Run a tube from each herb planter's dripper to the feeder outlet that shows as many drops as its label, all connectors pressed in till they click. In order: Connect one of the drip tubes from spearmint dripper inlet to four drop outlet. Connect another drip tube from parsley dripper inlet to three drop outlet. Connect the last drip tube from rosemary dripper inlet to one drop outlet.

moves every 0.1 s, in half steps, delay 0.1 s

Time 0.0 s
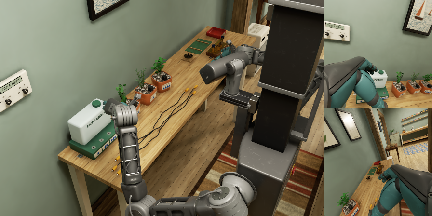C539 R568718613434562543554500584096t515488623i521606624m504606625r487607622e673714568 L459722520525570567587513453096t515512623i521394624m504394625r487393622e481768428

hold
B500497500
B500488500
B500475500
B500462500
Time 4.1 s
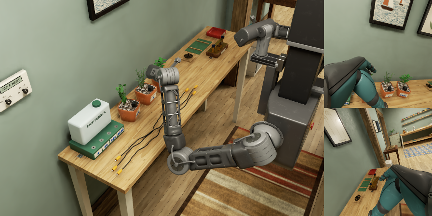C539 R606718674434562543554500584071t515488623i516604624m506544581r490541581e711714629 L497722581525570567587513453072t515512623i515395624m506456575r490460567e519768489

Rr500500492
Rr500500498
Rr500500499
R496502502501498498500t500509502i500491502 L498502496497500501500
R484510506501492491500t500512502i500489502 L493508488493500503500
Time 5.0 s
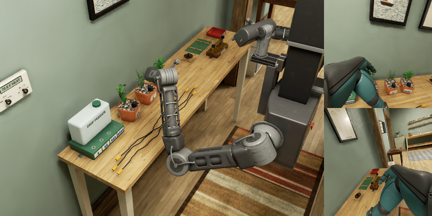C539 R601722676437568539546493588048t515503625i515588624m506544575r490540566e707716634 L495725577524576561587512451072t515512623i515395624m506456575r490460567e518767486

R444546516507476471500t501510484i501490488 L470540451476504508500
R444550516507474471500t501511489i501490494 L468542450476504508500
R445552514505474470500t501511496i501491499 L468544450476504508500
R448556513507474468500t500506499i500495500 L468546450477502509500
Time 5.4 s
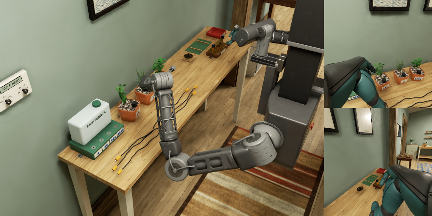C539 R590732679446578531527481594027t516517608i517574608m506544575r490540566e697722642 L489734567520586546585508448072t515512623i515395624m506456575r490460567e516767478

R449558512507474468500t501507500i501495500 L470546451477502509500
R450560510505474470500t500502499i501495498m500500499r500500499 L471546450477502509500
R450564507505476470500t500497500i500498500m501500500 L472548452478502507500
R452564507507476471500t500501500 L472548452478502507500
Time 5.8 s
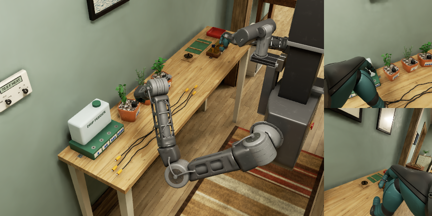C539 R580744682460588526504474596014t517526607i518566607m506544574r490540566e687733648 L482743556515594532584505445072t515512623i515395624m506456575r490460567e515767470

R453564505507474471500t500504499i500496499 L470550454478502507500
R456566505505474470500t501515494i502486493m500500497r500500498 L470548454477502509500
R459568504505474470500t500502499i500498499m499500500r500500501 L470550454477504509500
R459566504505474470500t500498502i499506503r500500501 L470550454478504507500
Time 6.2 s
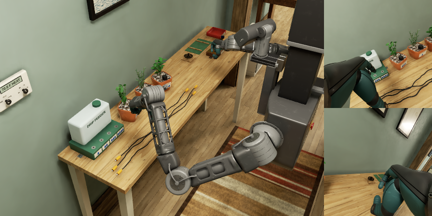C539 R571758683475594524481471594006t517530605i518560605m507544573r490540565e677742651 L476754546510598517583501444072t515512623i515395624m506456575r490460567e516768461

R462566503505474470500m500500502 L472554455478502507500
R463566502505474470500 L473556458477502509500
R467564502508476469500t500499500 L474556459477502509500
R469564499508476469500e466518501 L476556460476502508500
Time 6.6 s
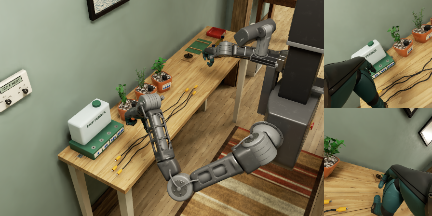C539 R564772683491597524458474587011t517529607i518566608m506543574r490540566e669749652 L470764536505600501581497442072t515512623i515395624m506456575r490460567e517768454

R472564498505474470500 L477556463475502509500
R474562500505474470500 L479558467475502509500
R478560500505474470500 L481558471475504509500
R479558498505474470500 L485554476475504509500
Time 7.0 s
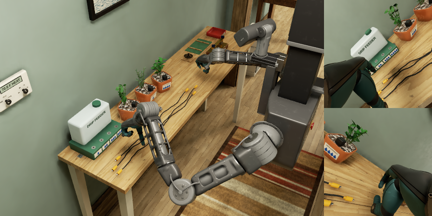C539 R559785683507596528438482577011t517528606i517566608m506543574r490540566e662753652 L465776528498599484581492442072t515512623i515395624m506456575r490460567e519768449

R484554499504476472500 L488552482477502509500
R488546499505478474500 L491548489480502508500
R493540500505484482500 L496542492485502504500
R496534499502490489500 L498532496
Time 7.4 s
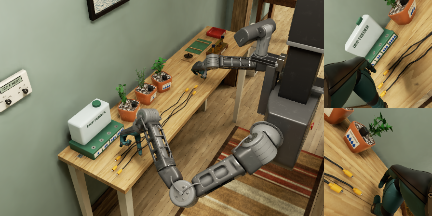C539 R556795683521592534424493564011t517528606i517566608m506543574r490540566e656757651 L462787523492594468580487442072t515512623i515395624m506456575r490460567e520769447

R497530498501496496500 L499522497497500501500
R498516499
L500502500
R502500501500500500500
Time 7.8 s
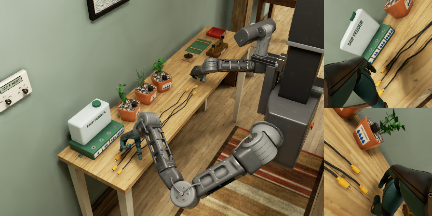C539 R555801683524590536421497561011t517528606i517566608m506543574r490540566e655758651 L462791523491593464580486442072t515512623i515395624m506456575r490460567e520770447

hold
hold
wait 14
L490518501
L483536501500502500500
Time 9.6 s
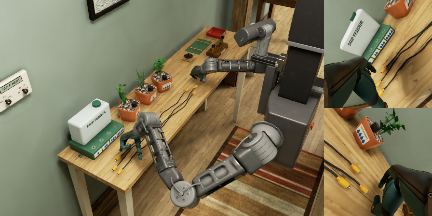C539 R555801683524590536421497561011t517528606i517566608m506543574r490540566e655758651 L461792523491593465580486442072t515512623i515395624m506456575r490460567e521771447

L486554500
L493560500
R500500500 L497558501
L498546499
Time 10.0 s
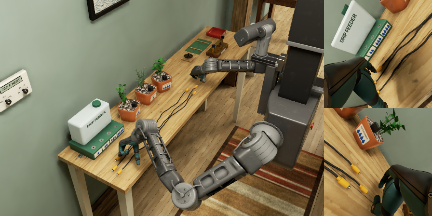C539 R555801683524590536421497561011t517528606i517566608m506543574r490540566e655758651 L459802523491593465580486441072t515512623i515395624m506456575r490460567e522773446

L498530499
L498520499
L500510500
hold
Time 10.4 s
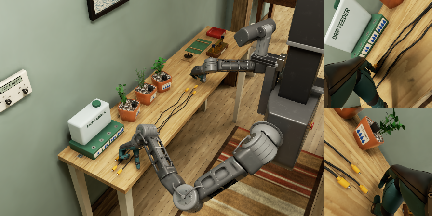C539 R555801683524590536421497561011t517528606i517566608m506543574r490540566e655758651 L459808523491593465580486441072t515512623i515395624m506456575r490460567e524775446

hold
L500500500
Lt500499501i500502501
L495500504t500488501i500517499
L489500509
L482500517t500487501i500513495
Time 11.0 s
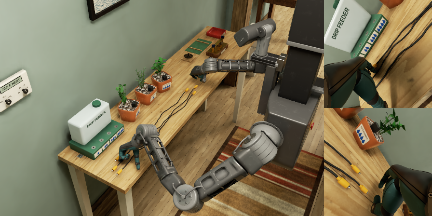C539 R555801683524590536421497561011t517528606i517566608m506543574r490540566e655758651 L458808523490593465580486441066t515510624i515400625m506456575r490460567e524775446

L478500522i501513484
L477500523t500496497i501511485
L475498524t500494492i501509490
L477498523t500489484i501509498
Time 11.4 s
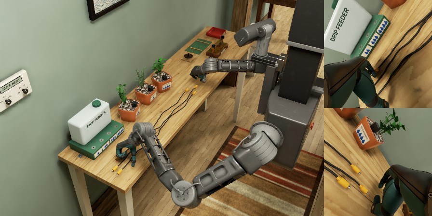C539 R555801683524590536421496561011t517528606i517566608m506543574r490540566e655758651 L454808527491593465580486441042t515496624i516423610m506456575r490460567e522775452

L480498520t501490485i501505500
L487492513t501490490i501505500
L493480507t501491496i501504500
L495470504498500506500t501490499i500504500
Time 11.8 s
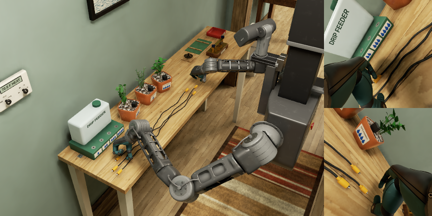C539 R555801683524590536421497561011t517528606i517566608m506543574r490540566e655758651 L450807531491593465580486441023t516481607i517431608m506456575r490460567e520774457

L493466507494500516500t500498499i500504499m500500499r500500499
L485472512489502524500t501490496i502512494m500500497r500500497
L476482518486502529500t500499500i500501500m500501500r499500500
L468494522486502529500t500498501i499497502m500500501r500500501
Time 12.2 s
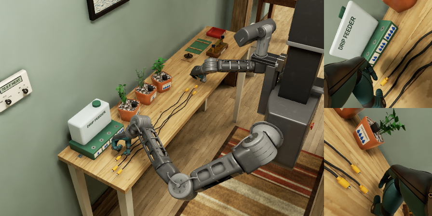C539 R555801683524590536421497561011t517528606i517566608m506543574r490540566e655758651 L448802532482590461581491441012t517474606i518437606m506456573r490460565e519773458

L465502524488500526500i499494503
L468506522491500521500
L475508517493502514500
L480506513495502511500e496494514
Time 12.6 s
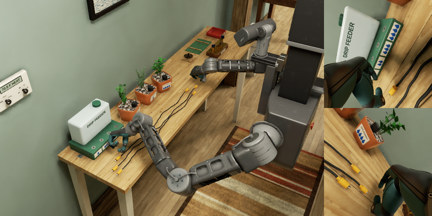C539 R555801683524590536421496561011t517528606i517566608m506543574r490540566e655758651 L441801536466582454581500442011t517472607i518434608m506456574r490460566e518772464

L484506509497500508500
L491504506
hold
L500500500
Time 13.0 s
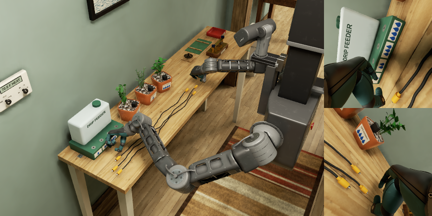C539 R555801683524590536421497561011t517528606i517566608m506543574r490540566e655758651 L437802538462579452581503441012t517472607i518434608m506456574r490460566e518772467

hold
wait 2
L508500496501500498500t500507500i499493500
L515500488501500496500t498516506i497482508
L520500484502500494500t498519514i497475517
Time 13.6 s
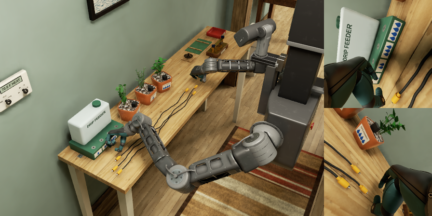C539 R555801683524590536421496561011t517528606i517566608m506543574r490540566e655758651 L438802538462579452581503441014t517474607i517432608m506456574r490460566e518772466

L521500483503500492500t499526516i499471514
L523500484504500493500t500525509
L523500484503500492500t501517502i501490499
L521500483503500492500t500508499
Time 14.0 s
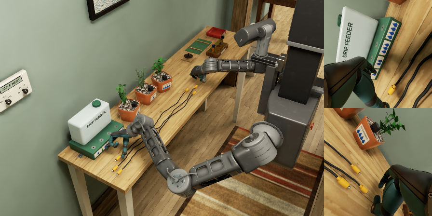C539 R555801683524590536421497561011t517528606i517566608m506543574r490540566e655758651 L442802535465582454581501441062t515504624i515397625m506456574r490460566e519773462

L521500483504500491500
L521500483504498491500
L523500484505498489500
L523500484505500489500
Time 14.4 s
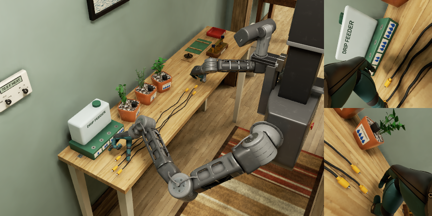C539 R555801683524590536421497561011t517528606i517566608m506543574r490540566e655758651 L447802532471585456581498441072t515512623i515394624m506456574r490460566e519773457

L521500483505500489500
L518500483505500489500
L519502486506498487500
L517500485506498487500
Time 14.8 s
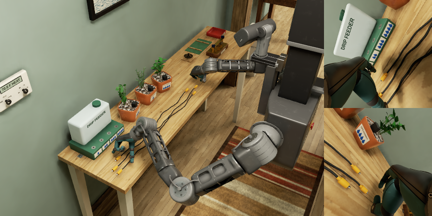C539 R555801683524590536421497561011t517528606i517566608m506543574r490540566e655758651 L452802528477588459581493441072t515512623i515394624m506456574r490460566e521774453

L516502487506498487500
L512502489505500489500
L511504491505500489500
L514504490504500491500
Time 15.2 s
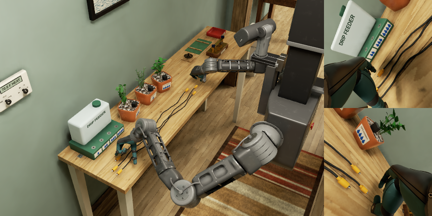C539 R555801683524590536421497561011t517528606i517566608m506543574r490540566e655758651 L455803526485592463580489442072t515512623i515394624m506456574r490460566e521774450

L516508487503500492500
L516514487
L514520490
L508520496
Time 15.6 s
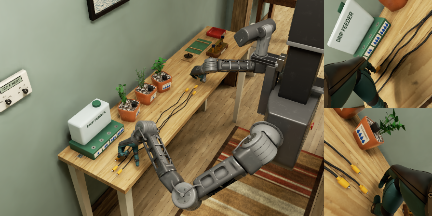C539 R555801683524590536421497561011t517528606i517566608m506543574r490540566e655758651 L458804524490593465580486441072t515512623i515394624m506456574r490460566e523774447

L504518498
L500514500e501498496
L500510500
hold
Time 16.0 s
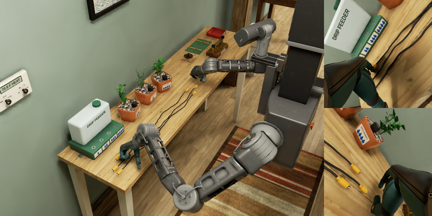C539 R555801683524590536421497561011t517528606i517566608m506543574r490540566e655758651 L459808523490593465580486441072t515512623i515394624m506456574r490460566e524775446

hold
hold
L494498506
L488498511
L482498517
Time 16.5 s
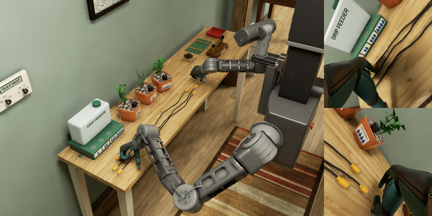C539 R555801683524590536421497561011t517528606i517566608m506543574r490540566e655758651 L459809523490593464580486441072t515512623i515394624m506456574r490460566e523775446

L480500520
L480500523
L482500519
L489500512
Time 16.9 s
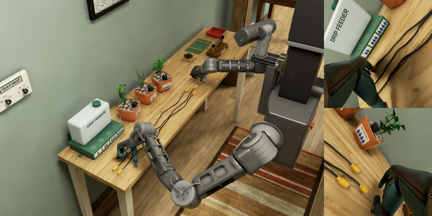C539 R555801683524590536421497561011t517528606i517566608m506543574r490540566e655758651 L455808527490593464580486441072t515512623i515394624m506456574r490460566e522775451

L495500504
hold
hold
hold
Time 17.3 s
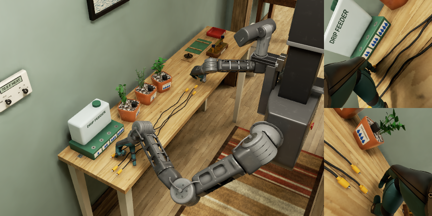C539 R555801683524590536421497561011t517528606i517566608m506543574r490540566e655758651 L454808529490593464580486441072t515512623i515394624m506456574r490460566e521775453

L499486502t500494501i500506502
L496472502499500504500t500489501i500512502
L490464508494500513500t500486500i500511501
L486470510491500521500t500488496i500511496
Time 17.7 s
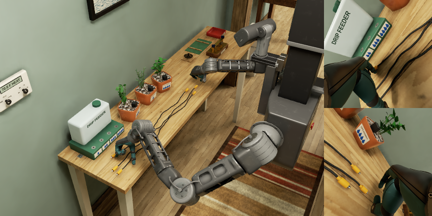C539 R555801683524590536421497561011t517528606i517566608m506543574r490540566e655758651 L453806529489593464580487441062t516506624i515401626m506456574r490460566e521774453

L482478517489500524500t500488490i500510490
L476488518490502522500t500488484i501513483
L471496519490502519500t500490487i501511487
L468500519491502518500t501488492i501510493
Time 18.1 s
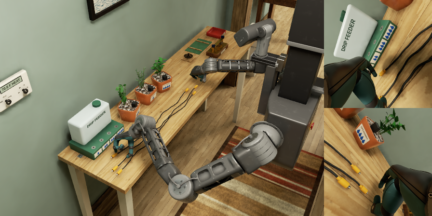C539 R555801683524590536421497561011t517528606i517566608m506543574r490540566e655758651 L449801531476588458581494441036t516488614i515418615m506456574r490460566e519773457

L470504521492500516500t501490497i501510498
L471504519494500516500t501495499i501506500
L475504517497500512500i501505500
L480504513496502509500t500501500
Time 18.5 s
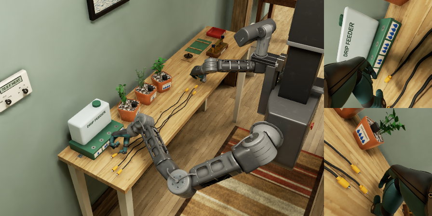C539 R555801683524590536421496561011t517528606i517566608m506543574r490540566e655758651 L442801535466582454581501441018t517476606i517431608m506456574r490460566e518772462

L484502509
L488504507498500503500t500497500i500501500
Lt501496500
L499502502499500502500t500495499i500506498m500500499r500500499
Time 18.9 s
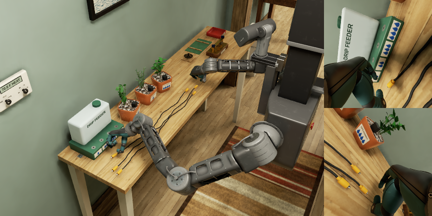C539 R555801683524590536421497561011t517528606i517566608m506543574r490540566e655758651 L439802537462579452581503441016t517476607i518433608m506456574r490460566e518772465

Lt500498500i500501500m501500500r499500500
Lt500495498i501505498m500500499r500499499
R498502499 L500502500500502500500t500500501i500498500m500500501r500500501
R489514498500496500500 L502508501500510500500t500501501
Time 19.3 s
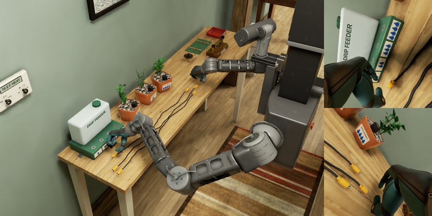C539 R555801683524590536421497561011t517528606i517566608m506543574r490540566e655758651 L439802537461579452581503441010t517471606i518436607m507456574r490460566e518772466

R479528496500492500500 L503518499500518500500t500502501i499497501
R477544495500490500500 L504530498500524500500
R484552494500490500500 L504538498500524500500
R494550498 L503542499500516500500
